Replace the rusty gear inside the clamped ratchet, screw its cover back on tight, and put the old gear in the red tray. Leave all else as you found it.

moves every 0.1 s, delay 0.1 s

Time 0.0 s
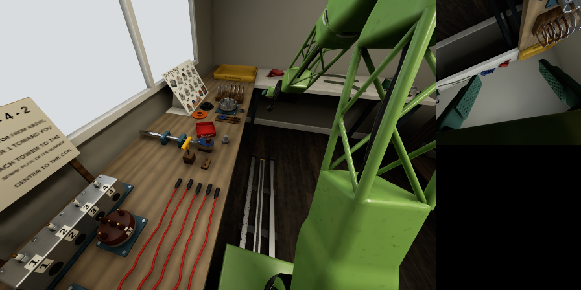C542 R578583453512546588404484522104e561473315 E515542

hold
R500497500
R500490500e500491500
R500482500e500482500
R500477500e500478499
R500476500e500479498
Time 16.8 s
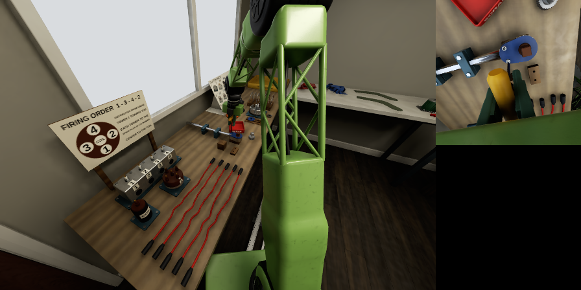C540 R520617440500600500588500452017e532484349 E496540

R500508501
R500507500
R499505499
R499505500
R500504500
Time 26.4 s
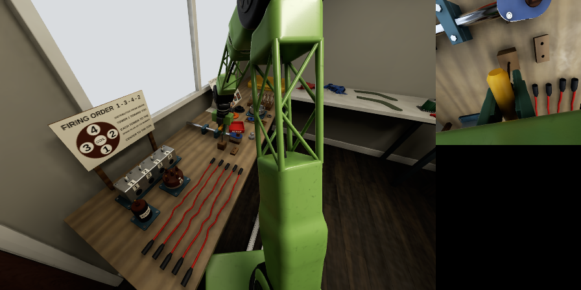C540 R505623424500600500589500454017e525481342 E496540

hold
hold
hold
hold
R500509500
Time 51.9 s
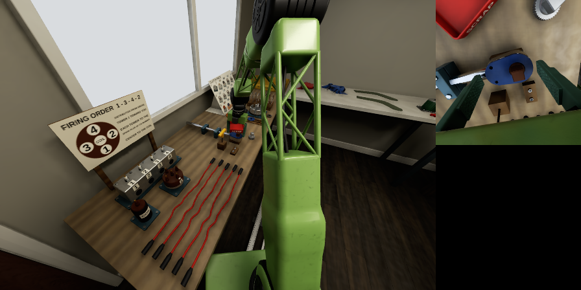C540 R528633441500600500589500454095e536489357 E496540

hold
hold
hold
R500500499500500500485
hold
hold
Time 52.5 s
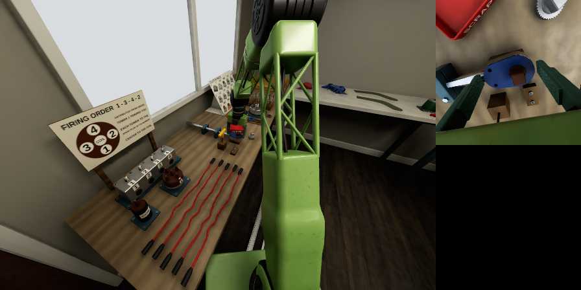C540 R528634440500600500589500454095e535490358 E496540

hold
hold
hold
R500496500
R500488500500500500490
R500482500
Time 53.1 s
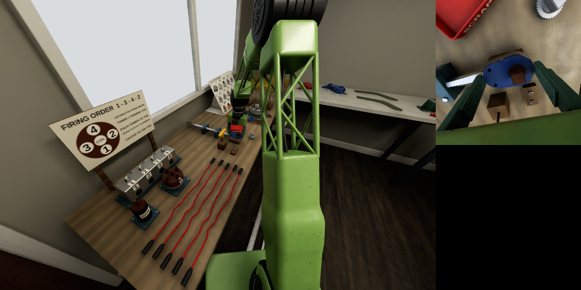C540 R528633440500600500589500454086e536489358 E496540

R500480500
R502478498
R506472494
R515477484
R527492470
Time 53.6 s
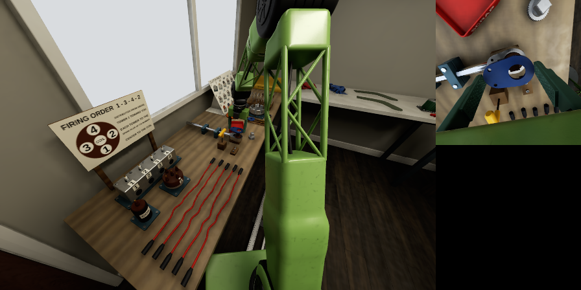C540 R529621439500600500589500454086e537484350 E496540

R534508462
R533519462
R526532471
R516543483
R507543493
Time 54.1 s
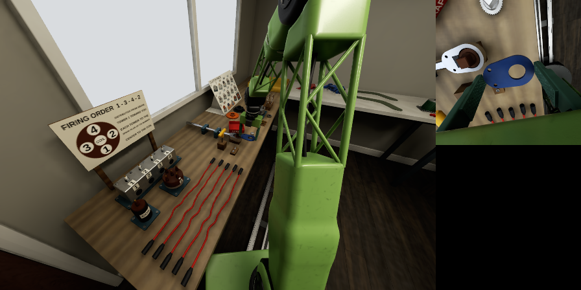C540 R544627422500600500589501454086e545480343 E496540

R502532498
R500519499
hold
R500501500
hold
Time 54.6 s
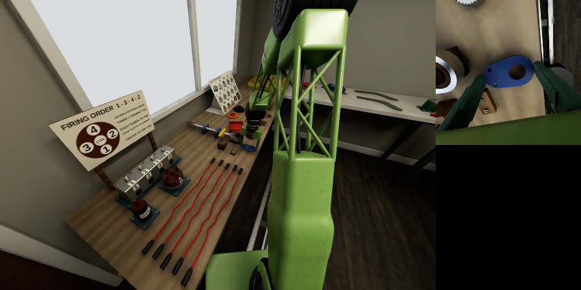C540 R546642420500600500589500454086e546485352 E496540

hold
R500506500
R500512500
R500510500
R500503499500500500510
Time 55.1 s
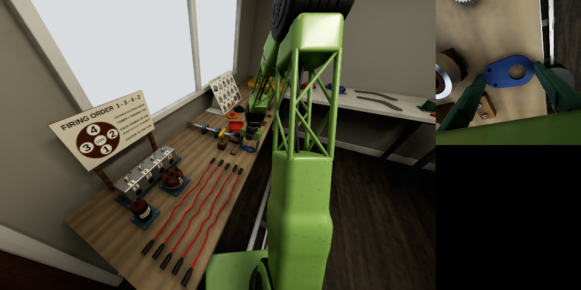C540 R546646420500600500589500454086e546487354 E496540

R500500500500500500509
hold
R500501500
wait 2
R500490500
R499478500500501500494
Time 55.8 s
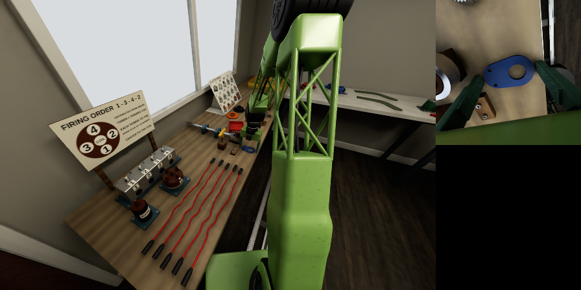C540 R546646420500600500589500454095e546487355 E496540

R497468503502508503500
R494467508503518507487
R491473512503527511500
R488483514502533513488
R487491516501535515500
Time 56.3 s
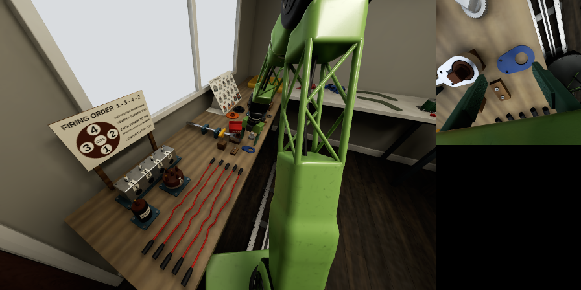C540 R544631423491599505573510433079e547481344 E496540

R488494516500535516488
R488497516498535517500
R487499515496535518487
R488499515495534519500
R488499515494533520488
